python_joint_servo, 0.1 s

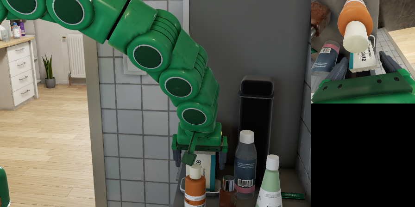R joints -17 13 17 20 5 19 -98, 693 156 83, 0 50 -87, -100 -1 0, 94. Camera 735 -680 487, -17 94 -29, 99 17 -2
arm.servo_j([-0.296, 0.227, 0.289, 0.357, 0.096, 0.333, -1.712])
arm.gripper.move(0.094)

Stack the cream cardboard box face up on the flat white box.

arm.servo_j([-0.297, 0.227, 0.291, 0.364, 0.094, 0.318, -1.714])
